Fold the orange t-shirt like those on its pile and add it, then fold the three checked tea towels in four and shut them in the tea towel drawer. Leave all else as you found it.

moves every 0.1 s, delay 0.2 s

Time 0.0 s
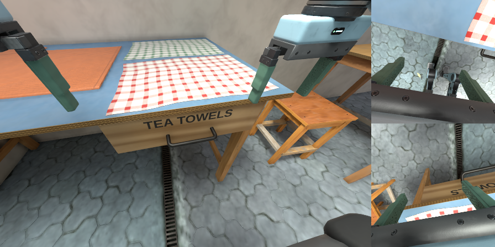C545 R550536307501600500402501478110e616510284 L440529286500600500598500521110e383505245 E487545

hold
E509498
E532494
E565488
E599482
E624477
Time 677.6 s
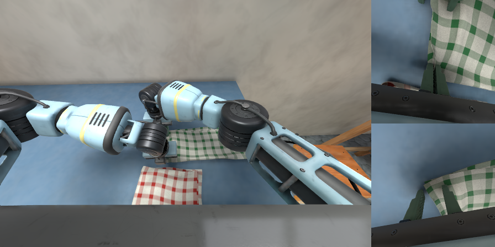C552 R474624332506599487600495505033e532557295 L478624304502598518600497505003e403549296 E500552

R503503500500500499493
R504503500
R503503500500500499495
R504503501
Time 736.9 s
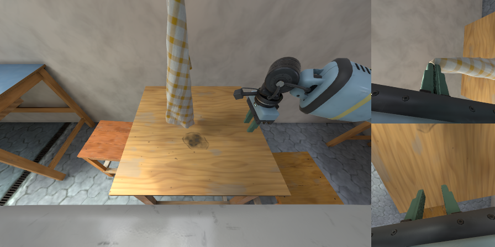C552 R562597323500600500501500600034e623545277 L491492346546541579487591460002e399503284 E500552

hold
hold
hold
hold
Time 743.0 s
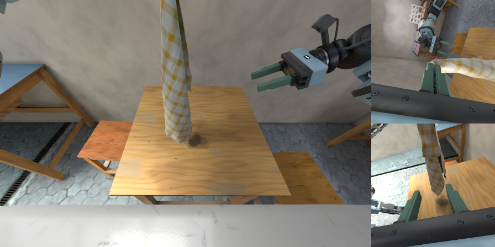C552 R551552329410544504504500600050e634549262 L487492337590541483458591498002e410521296 E500552

hold
hold
hold
hold
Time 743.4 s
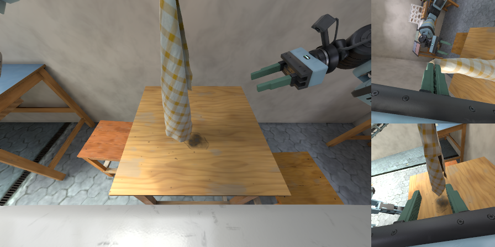C552 R550552329410544504504500600050e634549262 L487492337590541483458591498002e410521296 E500552

hold
hold
hold
hold
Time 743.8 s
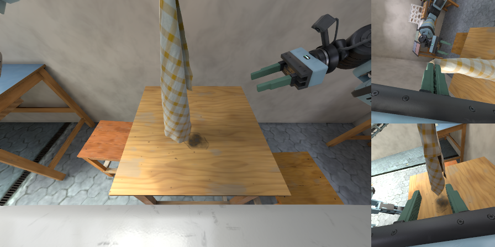C552 R550552329410544504504500600050e634549262 L487492337590541483458591498002e410521296 E500552

hold
hold
hold
hold
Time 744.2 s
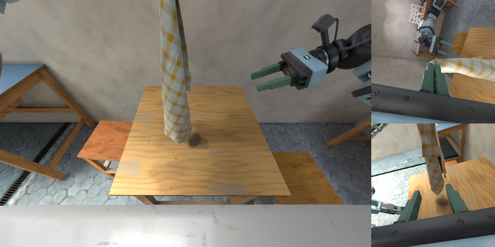C552 R550552329410544504504500600050e634549262 L487492337590541483458591498002e410521296 E500552

R497500500500502501500 L500500500500497500500
R494500499501504502500 L500500500500494500500
R490501498501506503500 L500499500500492500500
R488500498501508504497 L500499500500490500500
R488500498501509504500 L500500500500488500500
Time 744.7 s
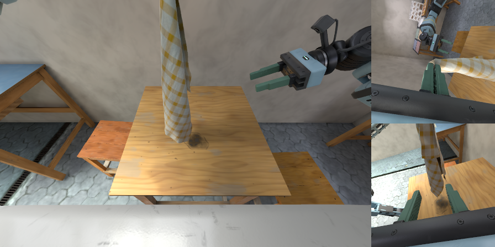C552 R549552329410543507507500600050e634549261 L487492337590541487458591496002e408522295 E500552

R488500498501509505500 L500500500500488500500e482501492
R488500499501509505500 L499500500501489500500
R487500499501508504500 L499499500501489500500
R487502499500508504500 L500501501500488500500
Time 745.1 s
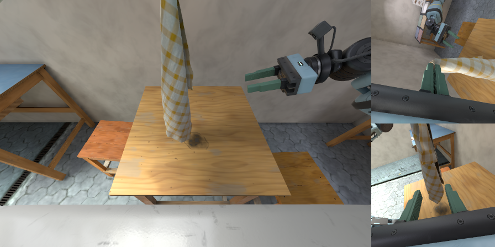C552 R544552329409537519520499598047e636550257 L487493337591541502459591490002e402523293 E500552

R488500500500509504497 L500499500500488499500
R488500501501509504500 L500499500500488499500
R487499501502508504500 L499499500500489500500e489492491
R488500501502508504500 L499499500500489500500
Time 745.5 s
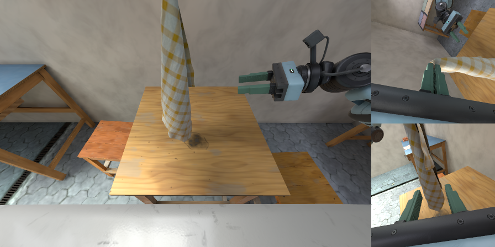C552 R538553329410531531532500595047e637550255 L487493337590541518462591483002e396523290 E500552

R488500501502508504500 L499500500500488500500
R488499502502508503500 L500499499500488500500
R488501501502507503500 L500500500500489500500
R489501500502506503500 L500500500500490500500
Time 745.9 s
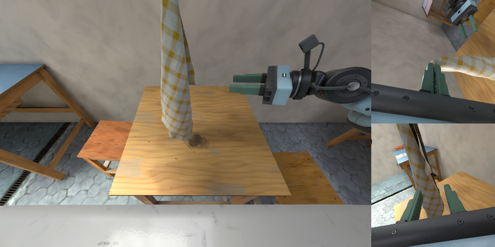C552 R533552329413525542543499590044e637549255 L487492337585541533466591477002e391519286 E500552

R489501500501506503500 L500500500500491500500
R488500499501505503497 L500500500500490500500
R488501499502506503500e495515507 L500500500500489500500
R488501501502507503500e492523509 L500499500500489500500
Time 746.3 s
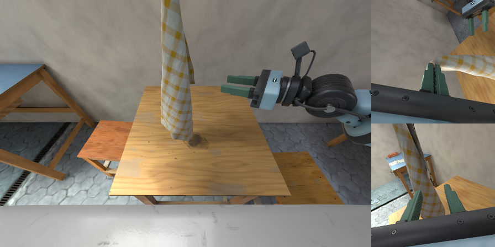C552 R528552329416520551552499585044e636547257 L487492337579541545470591472002e389516284 E500552

R488500503502508504500e489528510 L500499500500489500500
R490499504502508504500 L500500500500489500500
R493498503502506503500 L500500499500492500500
R496499501501503502500 L500501500500495500500
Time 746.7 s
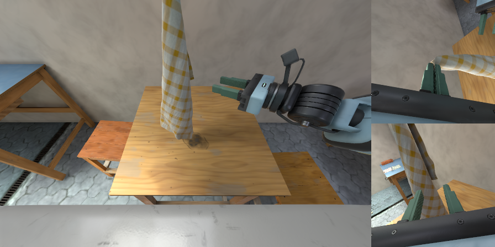C552 R523553330421514560560499580041e633555261 L487492337571541558475591467002e389512282 E500552

L500500500
hold
R500501501500501500500
hold
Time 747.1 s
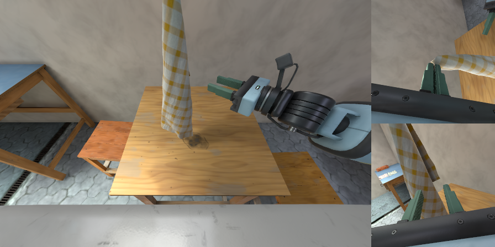C552 R521552330424510564565500576041e630562263 L487493337566541564478591465002e389510281 E500552

R500500500
hold
hold
hold
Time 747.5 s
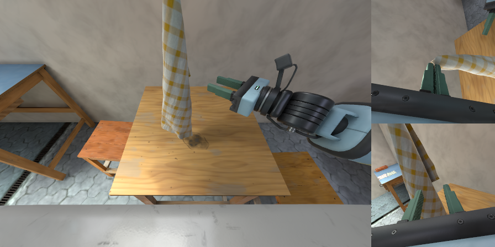C552 R521552331425510565565500576041e630562263 L487493337566541564478591465002e389510281 E500552

hold
hold
hold
hold
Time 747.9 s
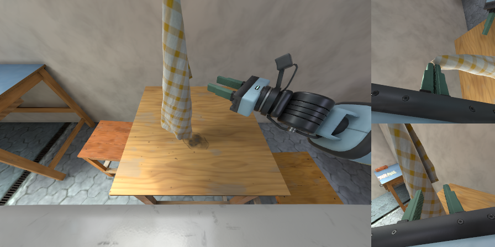C552 R521552330425510565565500576041e630562263 L487493337566541564478591465002e389510281 E500552

hold
hold
R500500500500499500497
R499500503500496499500
R499500507499494498500
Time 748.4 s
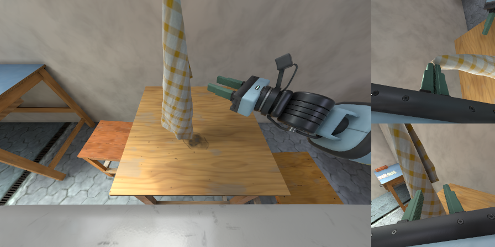C552 R521552331425510565565500576041e630562263 L487493337566541564478591465002e389510281 E500552

R499499510499492498500
R498499511499490498500
R499498511499490498495e500462508
R500498508499493498500e499471506
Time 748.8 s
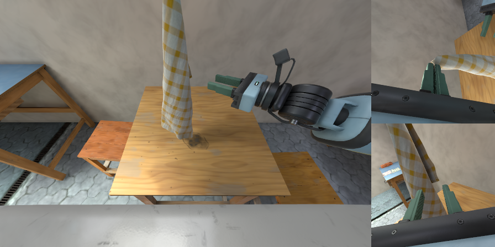C552 R520552333420513558559500581038e631556265 L487493337566541564478591465002e389510281 E500552

R500499506499495499500e499480504
R500500506499496499500e498488504
R500499508500497498500e498498504 L500499500
R499500506499496498500e496506505 Le499497498
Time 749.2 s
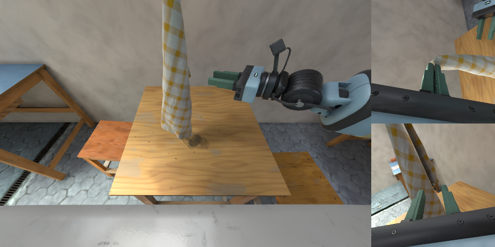C552 R520551336414515548549500587033e631543267 L487492337566541564478591465002e389510281 E500552

R498500506499493499497e495514506
R497499509499490499500e491521510
R495501511499487498497e485525515
R493501511499486497500e481519519
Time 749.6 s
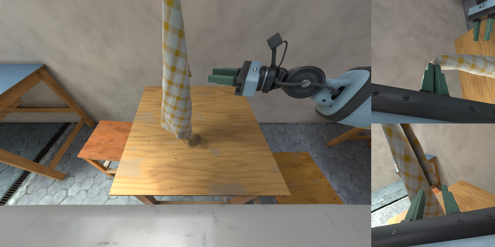C552 R520551340411518542543500590031e629545270 L487492337566541564478591465002e389510281 E500552

R489501511499486497497
R485502511499487496500
R485500510500488497500
R488501507500491498500
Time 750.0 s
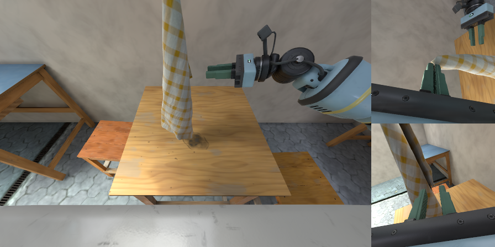C552 R517551344405522523524500597025e621552277 L487492337565541564478591465002e389510280 E500552

R492501504500495498500
R496500501500498499500
R499500500
hold
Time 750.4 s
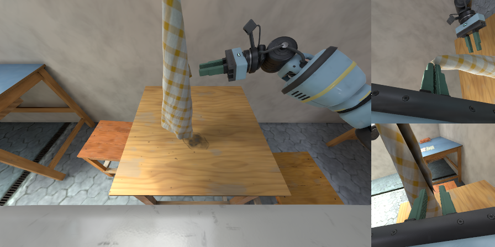C552 R512551347404526510510500599025e613553285 L487492337566541564478591465002e389509280 E500552

hold
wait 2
R497501500
R493502501
R489503501
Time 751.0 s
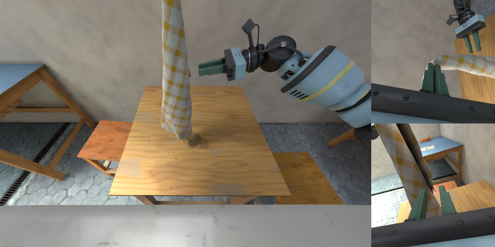C552 R511552347404526509510500600025e612553285 L487492337566541564478591465002e389509280 E500552

R487504501
R486504502
R485504502
R485504501
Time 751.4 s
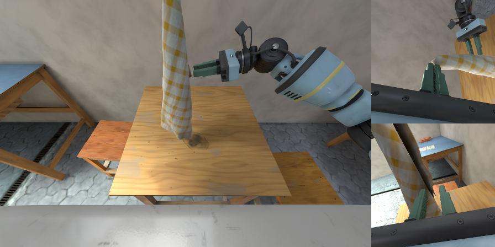C552 R506553348404526509510500600025e610554287 L487492337566541564478591465002e389509280 E500552

R486504501
R489503501
R492502500
R496501500
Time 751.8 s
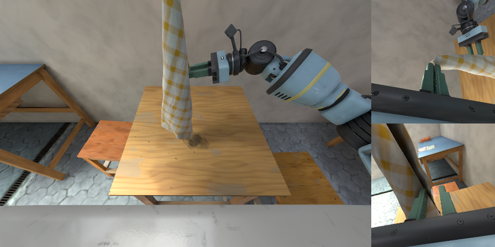C552 R500555349404526509510500600025e606554289 L487492337566541564478591465002e389509280 E500552

hold
hold
hold
R501499500500500499487
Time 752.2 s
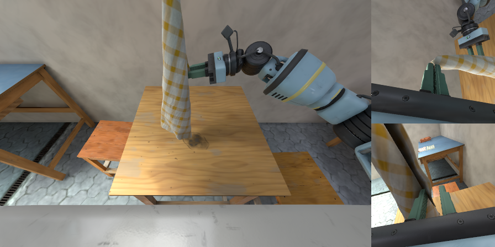C552 R499555349404526509510500600025e604555290 L487492337566541564478591465002e389509280 E500552

R501499500499499499475
hold
R500500500500500500500
hold
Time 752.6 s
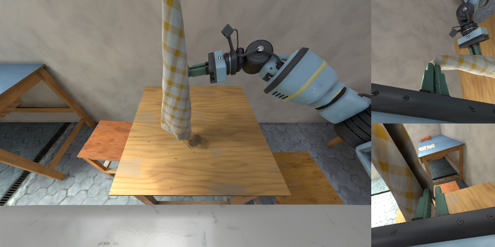C552 R499555349404527508509501600003e604554290 L487492337566541564478591465002e389509281 E500552

hold
hold
hold
hold
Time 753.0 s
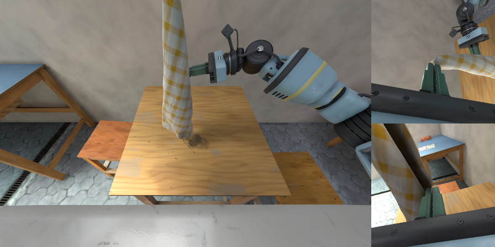C552 R499555349404527509509500600002e604554290 L487492337566541564478591465002e389509280 E500552

hold
hold
hold
hold
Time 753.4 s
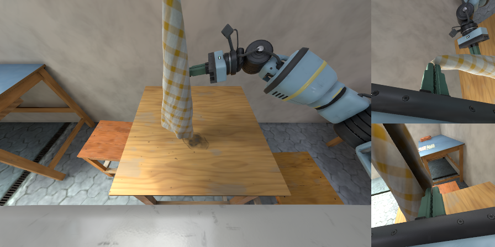C552 R499555349404527509509500600002e604554290 L487492337566541564478591465002e389509280 E500552

hold
hold
hold
hold
hold
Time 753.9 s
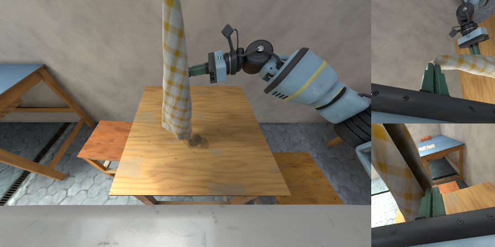C552 R499555349404527509509500600002e604554290 L487492337566541564478591465002e389509280 E500552

hold
hold
R506499499501501498500 L498503501499498501500
R514498499503502495500 L495506501498495502500
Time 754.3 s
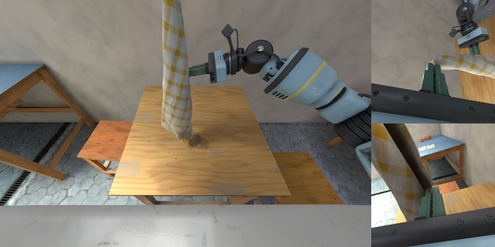C552 R499555349404527509509500600002e604554290 L487492337566541564478591465002e389509280 E500552

R521495499504502491500 L493508501497492503500
R525494498505503489500 L491510502497491503500
R525492498505503488500 L491511503496490503500
R524492499505504487500 L490511503496490504500
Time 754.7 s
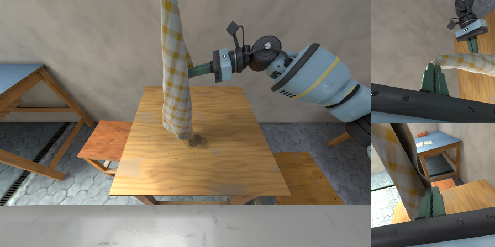C552 R504554348406533512511496599002e608550288 L485494337560544567478589461002e389508280 E500552

R521492499505504487500 L491510502496490504500
R519491499506503488500e509474492 L491510502496490503500
R516490499506503488500e507475493 L492509502496491503500
R515489499506504488500 L492509502496492503500
